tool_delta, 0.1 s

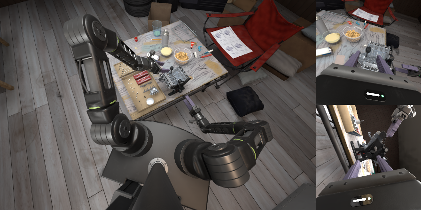R 225 878 408, -48 0 88, 0 -100 0, 60. L 51 715 588, 67 63 40, 52 0 -86, 60. Camera 955, 0 93 38, 100 0 0

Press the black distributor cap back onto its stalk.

done
